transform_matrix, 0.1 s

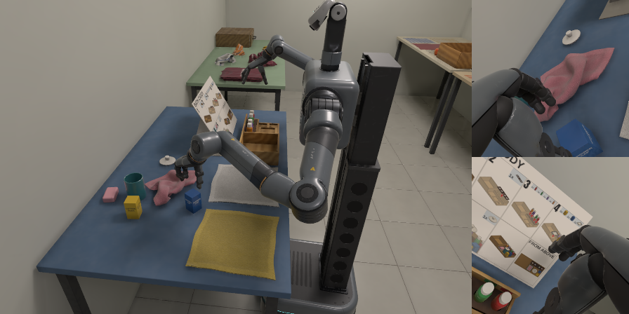R 372 -479 265, 0 0 -100, 100 0 0, 96, tips 17 -13 122, 29 106 123, 6 107 125, -18 107 121. L 495 259 132, 0 -1 -100, -86 51 -1, 62, tips 17 -7 124, 27 -86 125, 6 -86 124, -13 -40 66. Base. Camera 162 1128 789, 16 -84 -52, -98 -19 -1
right matrix: 0.000 1.000 0.000 0.372 1.000 0.000 0.000 -0.479 0.000 0.000 -1.000 0.265; gripper: 0.096; thumb: 0.017 -0.013 0.122; index: 0.029 0.106 0.123; middle: 0.006 0.107 0.125; ring: -0.018 0.107 0.121
left matrix: -0.511 -0.860 0.004 0.495 -0.860 0.511 -0.006 0.259 0.003 -0.007 -1.000 0.132; gripper: 0.062; thumb: 0.017 -0.007 0.124; index: 0.027 -0.086 0.125; middle: 0.006 -0.086 0.124; ring: -0.013 -0.040 0.066
base: 0.000 0.000 0.000

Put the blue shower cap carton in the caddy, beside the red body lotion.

right matrix: 0.000 1.000 0.000 0.372 1.000 0.000 0.000 -0.480 0.000 0.000 -1.000 0.265
left matrix: -0.511 -0.860 0.005 0.495 -0.860 0.511 -0.006 0.259 0.003 -0.007 -1.000 0.122; thumb: 0.017 -0.008 0.124; index: 0.027 -0.087 0.125; ring: -0.013 -0.041 0.066
